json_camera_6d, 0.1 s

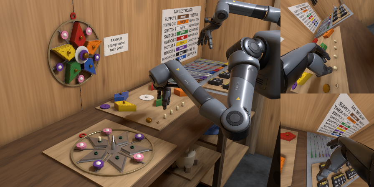R 383 -285 1572, 0 93 36, -30 -34 89, 96, tips 17 -13 122, 29 106 123, 6 107 125, -18 107 121. L 118 51 1253, 2 89 46, -21 46 -87, 24, tips 17 -27 123, 25 -67 125, 6 -67 125, -13 -40 66. Base. Camera 586, 0 -93 -36
{"right": {"position": [0.383, -0.285, 1.572], "rotation": [-0.953, 0.109, -0.283, -0.304, -0.344, 0.888], "gripper": 0.096, "thumb": [0.017, -0.013, 0.122], "index": [0.029, 0.106, 0.123], "middle": [0.006, 0.107, 0.125], "ring": [-0.018, 0.107, 0.121]}, "left": {"position": [0.118, 0.051, 1.253], "rotation": [0.978, 0.078, -0.192, -0.206, 0.455, -0.866], "gripper": 0.024, "thumb": [0.017, -0.027, 0.123], "index": [0.025, -0.067, 0.125], "middle": [0.006, -0.067, 0.125], "ring": [-0.013, -0.040, 0.066]}, "base": [0.000, 0.000, 0.000]}

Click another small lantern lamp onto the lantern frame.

{"right": {"position": [0.383, -0.285, 1.572], "rotation": [-0.953, 0.109, -0.284, -0.304, -0.345, 0.888], "gripper": 0.096, "thumb": [0.017, -0.013, 0.122], "index": [0.029, 0.106, 0.124], "middle": [0.006, 0.107, 0.125], "ring": [-0.018, 0.107, 0.121]}, "left": {"position": [0.119, 0.057, 1.257], "rotation": [0.976, 0.083, -0.200, -0.215, 0.455, -0.864], "gripper": 0.023, "thumb": [0.017, -0.026, 0.123], "index": [0.025, -0.067, 0.125], "middle": [0.006, -0.066, 0.125], "ring": [-0.013, -0.040, 0.066]}, "base": [0.000, 0.000, 0.000]}
